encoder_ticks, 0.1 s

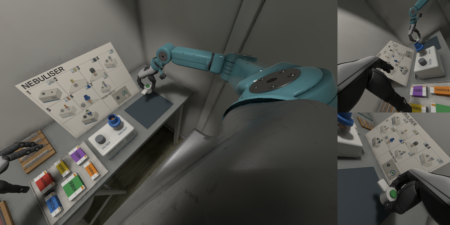R joints 45 58 -46 86 75 -51 -16, 535 -354 104, 0 -1 -100, 85 53 -1, 35, tips 16 22 124, 24 72 126, 7 72 125. L joints 37 59 -43 122 64 -41 0, 457 161 197, 22 -26 -94, -61 71 -34, 96, tips 15 12 123, 21 -106 124, 4 -106 125. Torso joints 352. Base. Camera 102 -53 597, 39 -42 -82, -73 -68 0
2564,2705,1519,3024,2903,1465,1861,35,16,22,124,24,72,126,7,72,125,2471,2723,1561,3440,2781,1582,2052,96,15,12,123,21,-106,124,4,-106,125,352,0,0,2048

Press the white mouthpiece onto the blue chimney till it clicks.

2601,2697,1515,3066,2937,1397,1795,20,16,27,123,24,69,125,7,69,124,2471,2723,1561,3440,2781,1582,2051,96,15,12,123,21,-106,124,4,-106,125,352,0,0,2048
